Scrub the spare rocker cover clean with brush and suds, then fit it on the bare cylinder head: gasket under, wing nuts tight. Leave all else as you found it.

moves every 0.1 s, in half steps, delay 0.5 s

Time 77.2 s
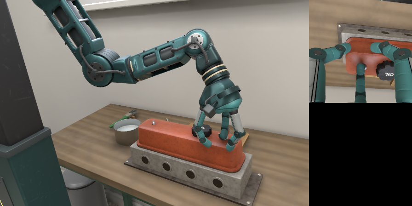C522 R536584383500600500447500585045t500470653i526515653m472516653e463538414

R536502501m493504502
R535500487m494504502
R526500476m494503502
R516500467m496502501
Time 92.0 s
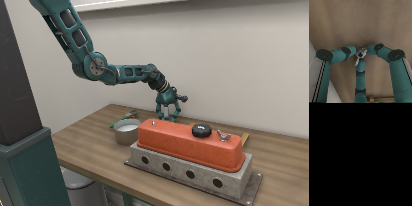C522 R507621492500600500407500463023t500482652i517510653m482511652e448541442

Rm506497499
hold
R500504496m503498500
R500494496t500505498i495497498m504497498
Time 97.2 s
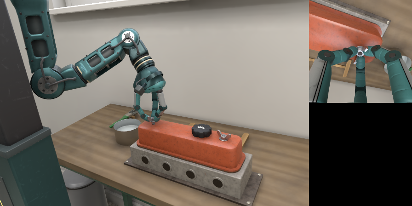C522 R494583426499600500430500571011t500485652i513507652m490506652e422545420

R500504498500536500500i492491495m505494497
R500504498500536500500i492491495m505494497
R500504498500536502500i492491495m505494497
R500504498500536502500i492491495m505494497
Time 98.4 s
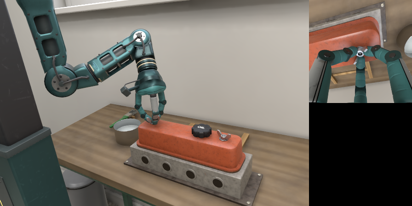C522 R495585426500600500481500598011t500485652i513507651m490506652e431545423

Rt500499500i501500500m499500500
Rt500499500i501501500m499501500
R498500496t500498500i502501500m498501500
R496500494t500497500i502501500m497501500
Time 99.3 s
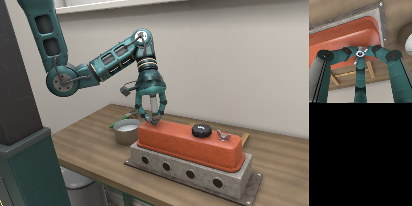C522 R495585426500600501483499599015t500483652i514508652m488507652e432545423

Ri498499501m501500501
Ri496498501m504497501
Rm505497500
hold
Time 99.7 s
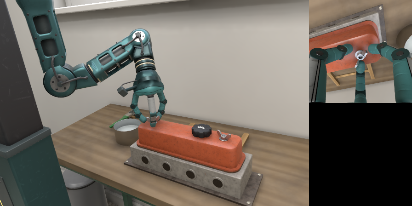C522 R493584424499600500483500599039t500473652i525514651m476514652e430545423

R501498492500502498500
R504498478500504498500
R502498468500504498500
R494498466
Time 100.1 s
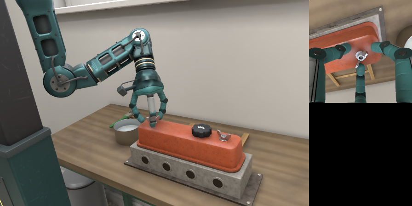C522 R493584424499600500483500599045t500471652i527515653m471516653e430545423

R482500471500502500500m502499500
R470500478m504498500
R463500491m505497499
R464500505
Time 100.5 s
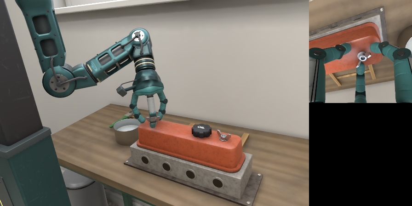C522 R493584421500600500485500599043t500471652i526515653m473515653e429545422

R469502520m506496498
R478502532500498500500
R489500535500496498500m505497499
R503502538502494494500
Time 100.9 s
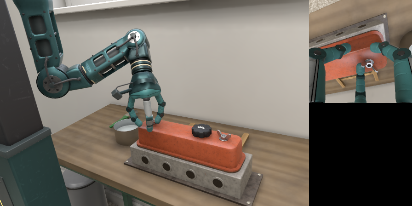C522 R490584416500600500486500599045t500471652i526515653m471517653e425545422

R517502535502494494500
R528502526m496502501
R537502511500500502500m494503501
R540502495500502504500m493504502
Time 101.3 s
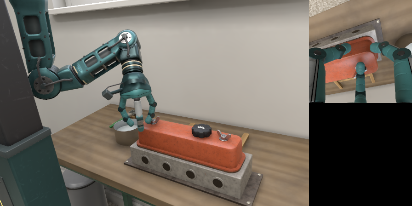C522 R484584419501600500486500599041t500471652i526515653m475514652e420545420

R535500481500504506500m492505502
R524500470m493504502
R509500465500504502500m494503502
R493500464
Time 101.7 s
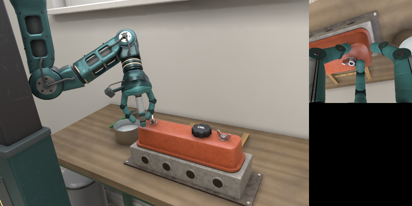C522 R487584425504600500483500599037t500471652i526515653m481511651e424545421

R482500469498500500500
R470500478m503498499
R465500491
R464502505m507496498
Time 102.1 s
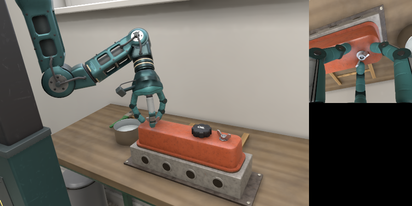C522 R493584422501600501485499599043t500471652i526515653m474515653e429545422

R467502516m508495498
R474502530m508495497
R487500537500498500500m507496498
R499502540502494496500
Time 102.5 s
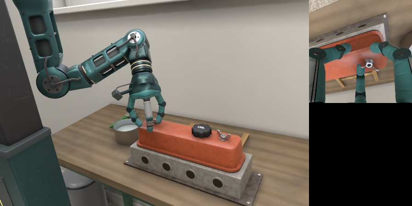C522 R490584416500600500486500599047t500471652i526515653m468518654e425545422

R513502535502492494500
R528502526m498501501
R537502513500500502500m496503502
R540502499500502504500m494504502
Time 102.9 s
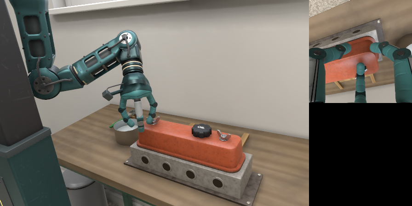C522 R484584419501600500486500599042t500471652i526515653m475514652e420545420

R535502483500504504500m493504503
R524500472500504504500m493504502
R511500465m494503502
R495500464
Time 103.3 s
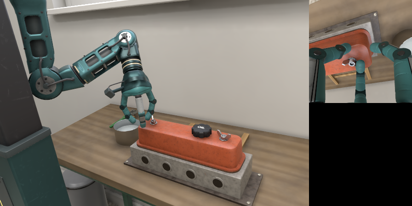C522 R486584425504600500483501599037t500471652i526515653m481511650e422545420

R482500467
R472500476m502499499
R465500489m504498499
R464500503m506497498
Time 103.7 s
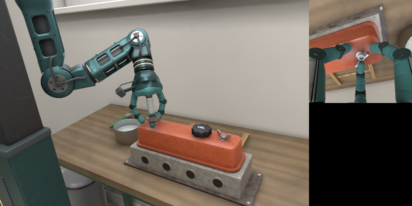C522 R493584422501600501485500599042t500471652i526515653m475515653e429545422

R467502516498500502500m507496498
R472502528m508495497
R485500535500498500500
R497502538502496496500m505497499
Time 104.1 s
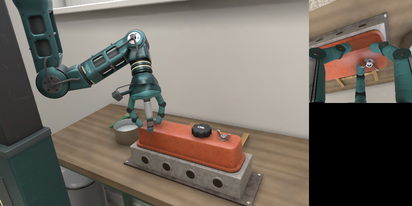C522 R490584416501600501485499599047t500471652i526515653m469518654e425545422

R511502537502494496500
R526502530m498501501
R537502515m495503502
R540502499500502504500m494504503
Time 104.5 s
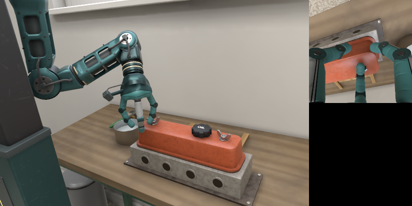C522 R484584418501600500486500599043t500471652i526515653m473516652e420545420

R535502485m492504503
R526500474500504504500m493504502
R512500467m494503502
R497500464m497502501
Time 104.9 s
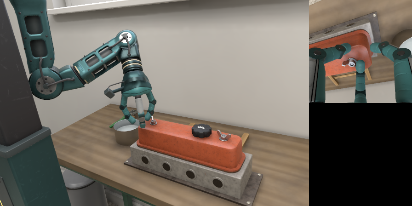C522 R487584425503600500484500599037t500471652i526515653m481511650e424545420

R484500467
R474500474m502499499
R467502486m504498498
R462502501m506496498
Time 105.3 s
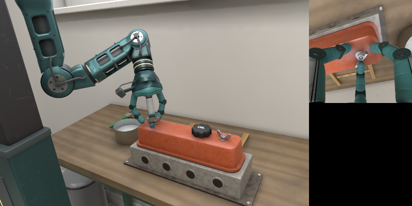C522 R493585423500600501485499599042t500471652i526515653m474515653e429545422

R465500515m508496498
R472500526m508495498
R485500535500498500500m507496498
R497502540500496498500m505497498
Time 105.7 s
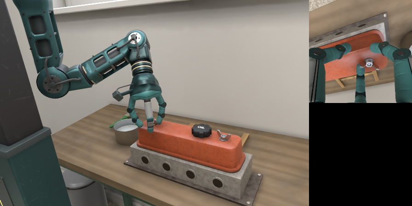C522 R491585416500600501486499599047t500471652i526515653m468518654e425545422

R511504537500494496500
R524504530m498501501
R535502517m496502502
R540502503500500504500m494503503
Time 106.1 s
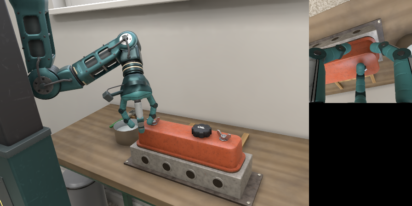C522 R484585418501600500486500599043t500471652i526515653m473516653e419545420

R537502487500502504500m493504503
R528500474500504504500m493504503
R514498467m494504502
R498500466m496502501
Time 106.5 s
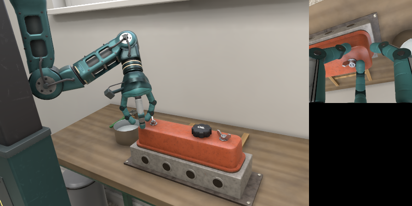C522 R486585425503600500484501599037t500471652i526515653m481511650e422545420

R492498473
R495496486m503498499
R502486496m508496498
R504466500498500496500m510494497
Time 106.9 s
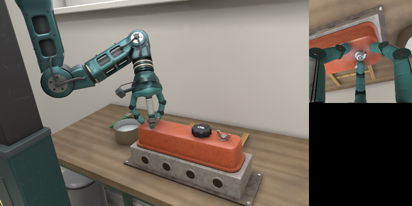C522 R493585423500600500485500599042t500471652i526515653m475514653e429545422

R502464500500498496500m512493497
R498482500m511494497
Rm502499500
hold
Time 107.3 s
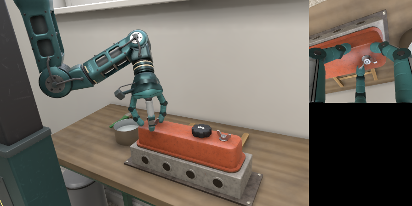C522 R492584419500600500485500599049t500471652i526515653m466520655e428545422

Rm497501501
hold
R500500500500498500500t500502500i497498500m502499500
R500500504500486500500t500504500i495497500m504497500
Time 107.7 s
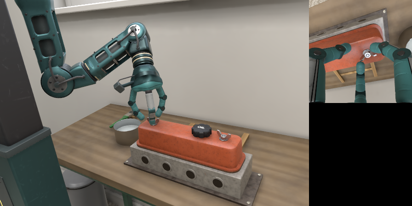C522 R493579418502600500484500599041t500471652i526515653m476514652e429545422

R501500508498470500500i495497500
R501500512498452500500t500504501i495497500m504497500
R501500514500438500500t500504501
R501500516500432500500t500505498i492496497m507496497
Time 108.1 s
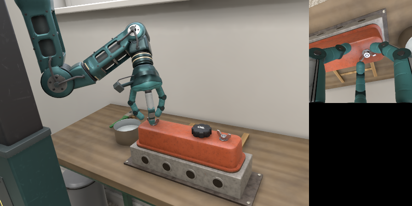C522 R493579419502600500484500599042t500471652i526515653m475514653e429545422

R501502516500432500500t500502500i499500500m501499500
R501502516500432500500
R501500516500432502500
R499500516500432502500
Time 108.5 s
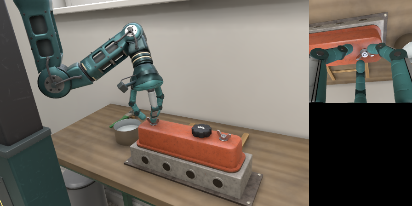C522 R493579420502600500463501593031t500475652i520512653m479512653e426545422

R501502514500436500500
R501502510500452500500
R500502506500470500500
R500508504500486500500
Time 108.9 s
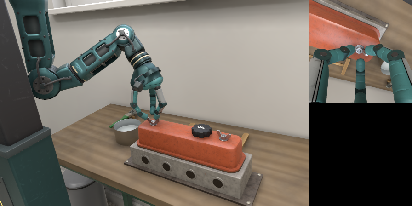C522 R493579424501600500422501562024t500479653i517510652m483510652e419545420

R500516502
R500522500
R500524498500502500500
R500518500500516500500
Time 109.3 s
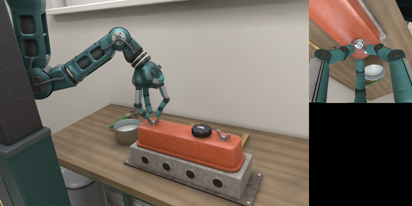C522 R493580427500600500402500518025t500479653i518510653m482510652e415544420

R502508502500534498500
R504502502500544498500
R506500500500550500500
R506498500500552500500
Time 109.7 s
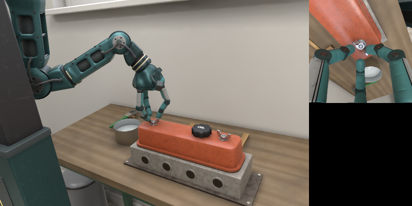C522 R494583428500600500401500515025t500479653i518510653m482510652e414544420

R504500498500552500500
R504500498500552500500t500499500i498499499
R502500498500554502500
R502500498500554502500t500498500i497498498
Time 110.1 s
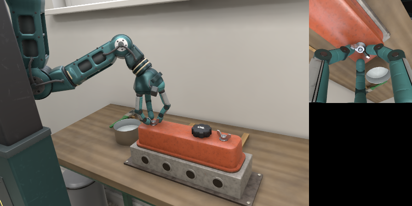C522 R494585428500600500406500535025t500479653i518510653m482510652e415544419

R502500498500552502500i496497498
R500500496500554500500i494497497
R498500496500554500500i493496497
R498500498500550496500t500497501i491495497
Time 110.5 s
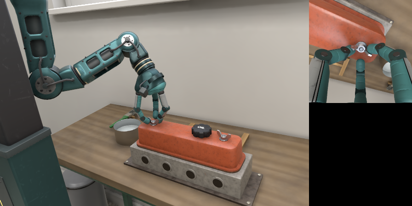C522 R495585428501600500427501568027t500480652i521512654m482510652e421545420

R496500498501546492500i490494496
R494500498503536488500t500496501i489493496
R494500498501526486500t500496501i487493496
Rt500495501i486492495
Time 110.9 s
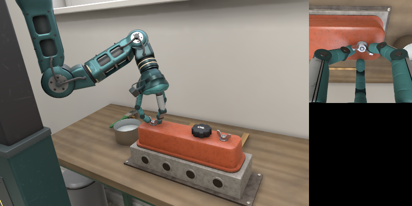C522 R497585427501600500464500593029t500480652i523514654m482510652e431545423

Ri485491495
Rt500495501i484491494
Ri483490494
Rt500491501i485491494m496502500
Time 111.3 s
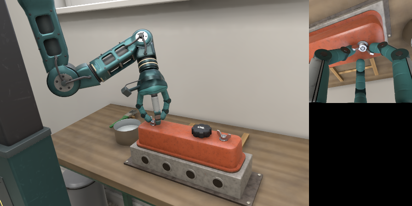C522 R497585426506600500489501599029t500480652i525514654m482510652e431545423

R494502502500496504500t500484501i490494494m492505500
R494502504501486510500t500476500i496498495m487507500
R496498502499478512500t500470500i504502497m485509500
R500492504499472510500t500478499i514508499m484509500
R500486504501470508500t500489500i522513502m484509500
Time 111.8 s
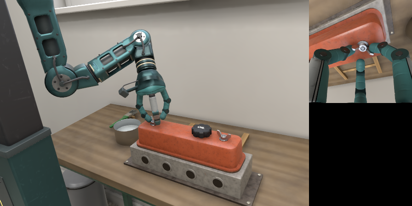C522 R497585426510600499493501600030t500480652i524514654m482510652e430545423

R500480502500470504500t500492501i524514503m484509500
R498464500500480500500t500490501i522513502m484509500
R498450498500490496500t500486500i519511500m484509499
R502458494499488490500t500484500i517510500m485509500
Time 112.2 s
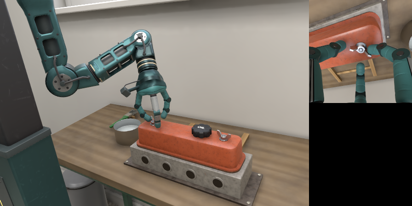C522 R496585427503600500482501598053t500456652i522513649m470517653e431545423

R505476490499482484500t500486500i516509500m485509500
R505490488499476480500t500486500i513508500m487508500
R503496490499476480500
R500490494499482484500t500495500
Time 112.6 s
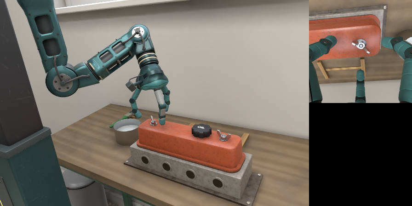C522 R496580427500600500463500593099t500440653i549528653m450529653e431545423

R498480498497490490500
R496468506496502498500
R497458512494512502500
R495458514496516502500
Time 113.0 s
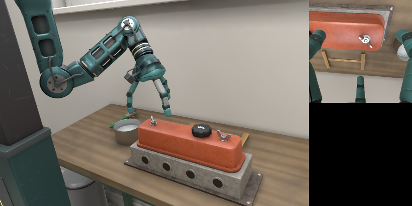C522 R497574425511599500451506587144t500421653i570540653m430540653e426545421

R495462514498514498500
R497478508
R496494502
hold
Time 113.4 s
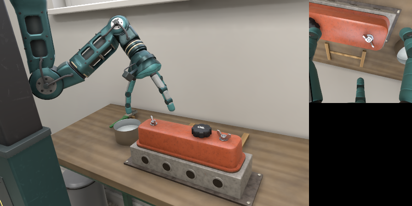C522 R497569425518598499446511583148t500415653i573542653m427542653e422545420

hold
R502500500
hold
hold
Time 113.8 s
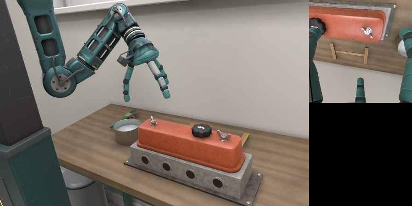C522 R496562427518598495453513587148t500415653i573542653m427542653e429545422

hold
hold
hold
hold
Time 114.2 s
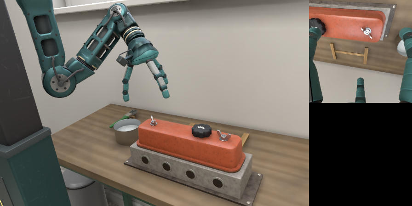C522 R496561427518598495453513587148t500415653i573542653m427542653e429545422

hold
hold
hold
hold
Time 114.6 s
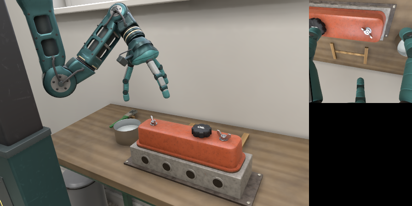C522 R496561427518598495453513587148t500415653i573542653m427542653e429545422

hold
hold
hold
hold
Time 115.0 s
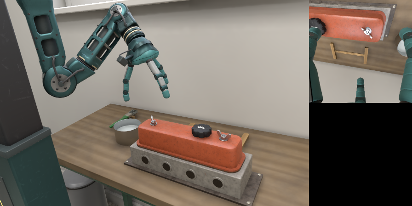C522 R496561427518598495453513587148t500415653i573542653m427542653e429545422

done
